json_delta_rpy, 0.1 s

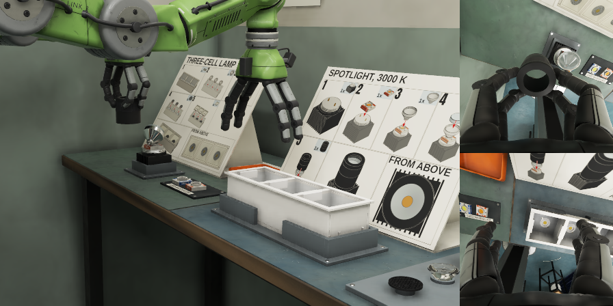R 502 -158 161, 4 3 -100, 17 -98 -3, 126, tips 18 -74 147, 18 74 147, -18 74 147, -18 -74 147. L 461 303 164, 0 0 -100, 25 -97 0, 50, tips 19 32 146, 18 -34 146, -18 -19 145, -18 18 144. Camera -249 -1058 346, 59 78 -20, 80 -60 1

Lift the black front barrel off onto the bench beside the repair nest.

{"left": {"position": {"x": -4.0, "y": 11.0, "z": -18.4}, "rotation": {"roll": -0.3, "pitch": -0.1, "yaw": -3.4}, "grip": 0.28}}
